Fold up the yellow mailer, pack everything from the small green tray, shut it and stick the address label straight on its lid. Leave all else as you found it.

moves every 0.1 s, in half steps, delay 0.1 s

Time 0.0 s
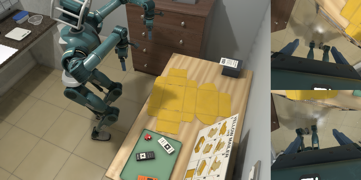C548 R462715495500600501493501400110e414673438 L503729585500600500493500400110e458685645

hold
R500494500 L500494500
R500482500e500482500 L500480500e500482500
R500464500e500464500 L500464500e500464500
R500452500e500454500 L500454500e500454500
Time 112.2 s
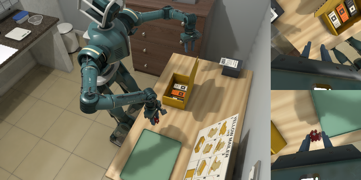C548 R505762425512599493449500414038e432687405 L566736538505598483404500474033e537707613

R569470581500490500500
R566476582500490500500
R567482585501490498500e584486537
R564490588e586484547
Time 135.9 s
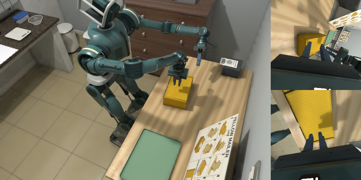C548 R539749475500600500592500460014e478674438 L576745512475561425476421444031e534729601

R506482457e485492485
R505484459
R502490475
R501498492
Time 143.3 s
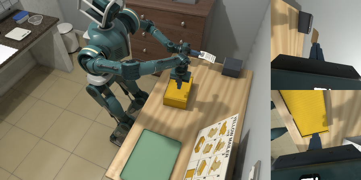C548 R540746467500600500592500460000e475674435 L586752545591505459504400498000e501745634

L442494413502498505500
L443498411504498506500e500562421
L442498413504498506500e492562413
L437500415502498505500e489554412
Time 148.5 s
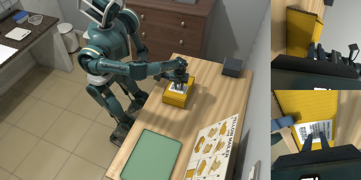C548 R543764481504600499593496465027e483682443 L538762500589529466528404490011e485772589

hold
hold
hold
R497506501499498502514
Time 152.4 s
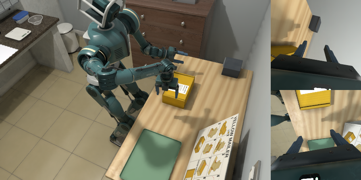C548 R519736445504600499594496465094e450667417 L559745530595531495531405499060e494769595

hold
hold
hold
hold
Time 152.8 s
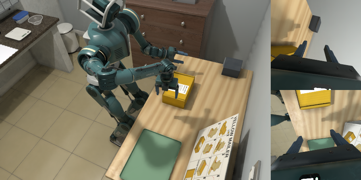C548 R520736445504600499594496465094e450667417 L559745530595531495531405499060e494769595

hold
hold
hold
hold
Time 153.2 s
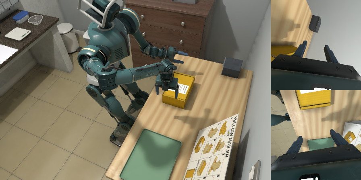C548 R520736445504600499594496465094e450667417 L559745530595531495531405499060e494769595

done
